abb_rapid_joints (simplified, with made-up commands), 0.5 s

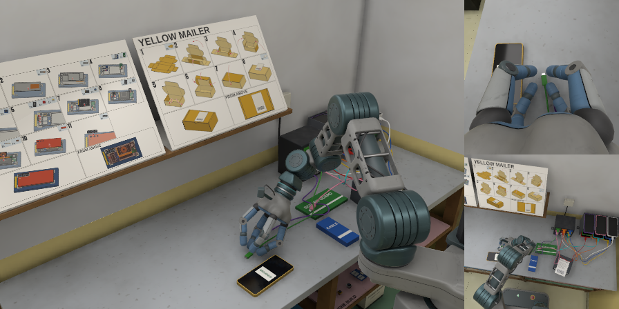R joints 65 54 49 104 -53 39 47, 188 -504 38, 71 0 -71, -50 -71 -50, 32, tips 0 -25 157, 25 0 157, 0 26 158, -26 0 157. Torso joints 578. Base. Camera 877 217 854, -57 -67 -47, -75 66 -1
MoveAbsJ [64.6,54.3,49.0,103.6,-52.7,39.1,46.6], v10, fine, tool0;
g_MoveTo 32.0;
Set_thumb [0.0,-25.3,157.5];
Set_index [25.3,0.0,157.4];
Set_middle [0.0,25.7,157.5];
Set_ring [-25.6,0.0,157.1];
Set_torso [578.2];
Set_base [0.0,0.0,0.0];

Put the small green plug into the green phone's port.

MoveAbsJ [67.5,50.3,52.0,97.4,-55.1,43.8,47.3], v50, fine, tool0;
g_MoveTo 16.2;
Set_thumb [0.0,-17.0,157.5];
Set_index [17.4,0.0,157.4];
Set_middle [0.0,17.6,157.6];
Set_ring [-18.8,0.0,157.2];
